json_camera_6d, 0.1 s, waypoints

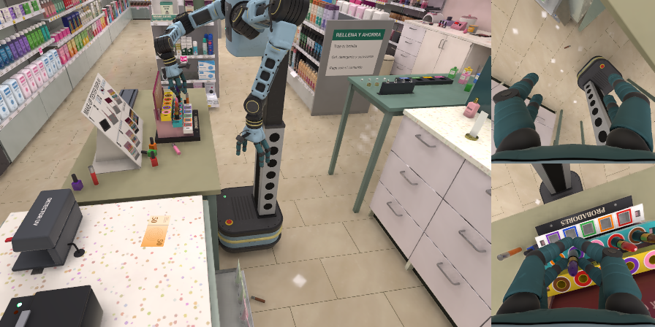R -314 -351 1411, 23 81 54, -12 57 -81, 0, tips 18 -7 131, 19 7 130, -19 14 131, -19 -15 131. L 27 -28 1117, -2 81 58, -76 -39 52, 100, tips 18 58 131, 19 -58 131, -19 -57 131, -19 58 131. Base. Camera 1610, 3 -81 -58
{"right": {"position": [-0.314, -0.351, 1.411], "rotation": [0.965, -0.120, -0.233, -0.124, 0.575, -0.809], "gripper": 0.000, "thumb": [0.018, -0.007, 0.131], "index": [0.019, 0.007, 0.130], "middle": [-0.019, 0.014, 0.131], "ring": [-0.019, -0.015, 0.131]}, "left": {"position": [0.027, -0.028, 1.117], "rotation": [-0.647, 0.434, -0.627, -0.762, -0.391, 0.516], "gripper": 0.100, "thumb": [0.018, 0.058, 0.131], "index": [0.019, -0.058, 0.131], "middle": [-0.019, -0.057, 0.131], "ring": [-0.019, 0.058, 0.131]}, "base": [0.000, 0.000, 0.000]}

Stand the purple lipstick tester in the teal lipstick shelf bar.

{"right": {"position": [-0.321, -0.345, 1.409], "rotation": [0.967, -0.115, -0.229, -0.125, 0.569, -0.813], "gripper": 0.000, "thumb": [0.018, -0.005, 0.130], "index": [0.019, 0.004, 0.129], "middle": [-0.019, 0.010, 0.129], "ring": [-0.019, -0.010, 0.129]}, "left": {"position": [0.028, -0.029, 1.117], "rotation": [-0.647, 0.433, -0.628, -0.762, -0.391, 0.516], "gripper": 0.100, "thumb": [0.018, 0.058, 0.131], "index": [0.019, -0.058, 0.131], "middle": [-0.019, -0.058, 0.131], "ring": [-0.019, 0.058, 0.131]}, "base": [0.000, 0.000, 0.000]}
